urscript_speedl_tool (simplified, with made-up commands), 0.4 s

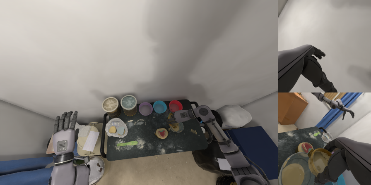R 264 726 194, -26 96 11, -94 -23 -24, 76, tips 14 1 124, 25 91 125, 5 92 125, -12 43 55, -28 40 50. L -329 487 123, -30 49 82, -11 84 -54, 96, tips 15 12 123, 26 -105 124, 5 -106 125, -16 -106 122, -40 -102 103. Base. Head -10 58. Camera 852, 0 85 53, 100 0 0

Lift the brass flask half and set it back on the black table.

right: speedl(in_tool([0.000, 0.000, 0.000, 0.00, 0.00, 0.00]), a=5)
right: rq_move(93)
right: set_thumb([0.000, 0.000, 0.000])
right: set_index([0.000, 0.000, 0.000])
right: set_middle([0.000, 0.000, 0.000])
right: set_ring([0.000, 0.000, 0.000])
right: set_little([0.000, 0.000, 0.000])
left: speedl(in_tool([0.000, 0.000, 0.000, 0.00, 0.00, 0.00]), a=5)
left: rq_move(0)
left: set_thumb([0.000, 0.000, 0.000])
left: set_index([0.000, 0.000, 0.000])
left: set_middle([0.000, 0.000, 0.000])
left: set_ring([0.000, 0.000, 0.000])
left: set_little([0.000, 0.000, 0.000])
set_base([0.000, 0.000, 0.000])
set_head([0.00, 0.00])
